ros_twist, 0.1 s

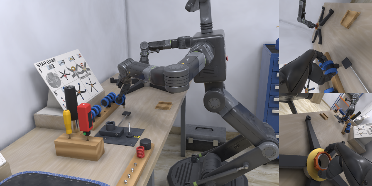R 488 -337 72, 0 -1 -100, -18 98 -1, 67, tips 15 7 124, 25 90 125, 7 88 125, -10 40 60, -21 40 54. L 446 290 129, 45 3 -89, -6 100 0, 41, tips 16 -19 124, 24 -74 125, 6 -74 125, -10 -43 56, -22 -42 51. Base. Camera -66 1529 591, 30 -90 -32, -95 -30 -4

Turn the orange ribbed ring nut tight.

right_twist: {linear: {x: -0.004, y: -0.001, z: 0.008}, angular: {x: -0.04, y: -0.01, z: -2.01}}
right_gripper: {position: 0.052}
right_thumb: {thumb_x: 0.000, thumb_y: 0.000, thumb_z: 0.000}
right_index: {index_x: 0.000, index_y: 0.000, index_z: 0.000}
right_middle: {middle_x: 0.000, middle_y: 0.000, middle_z: 0.000}
right_ring: {ring_x: 0.001, ring_y: 0.009, ring_z: -0.016}
right_little: {little_x: -0.003, little_y: 0.008, little_z: -0.012}
left_twist: {linear: {x: -0.004, y: -0.002, z: 0.003}, angular: {x: 0.00, y: 0.00, z: 0.00}}
left_gripper: {position: 0.026}
left_thumb: {thumb_x: 0.000, thumb_y: 0.000, thumb_z: 0.000}
left_index: {index_x: 0.000, index_y: 0.000, index_z: 0.000}
left_middle: {middle_x: 0.000, middle_y: 0.000, middle_z: 0.000}
left_ring: {ring_x: 0.000, ring_y: 0.000, ring_z: 0.000}
left_little: {little_x: 0.000, little_y: 0.000, little_z: 0.000}
cmd_vel: {linear: {x: 0.000, y: 0.000}, angular: {z: 0.00}}
